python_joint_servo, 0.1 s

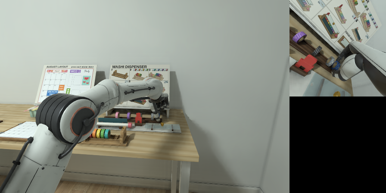R joints 19 31 65 9 38 -46, 855 -214 822, 27 -17 -95, 96 7 27, 22, tips 21 36 176, 22 95 178, 9 62 102, -14 57 91, -30 56 82. Torso joints 171. Base. Camera -17 -298 1169, 95 18 -25, 18 -98 -1
arm.servo_j([0.326, 0.545, 1.131, 0.154, 0.657, -0.803])
arm.gripper.move(0.022)
arm.move_thumb(0.021, 0.036, 0.176)
arm.move_index(0.022, 0.095, 0.178)
arm.move_middle(0.009, 0.062, 0.102)
arm.move_ring(-0.014, 0.057, 0.091)
arm.move_little(-0.030, 0.056, 0.082)
torso.move(0.171)
base.move(0.000, 0.000, 0.000)

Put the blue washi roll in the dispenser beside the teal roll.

arm.servo_j([0.326, 0.545, 1.122, 0.147, 0.668, -0.800])
arm.gripper.move(0.007)
arm.move_thumb(0.022, 0.050, 0.173)
arm.move_index(0.023, 0.082, 0.175)
arm.move_middle(0.009, 0.062, 0.097)
arm.move_ring(-0.014, 0.057, 0.087)
arm.move_little(-0.029, 0.057, 0.078)
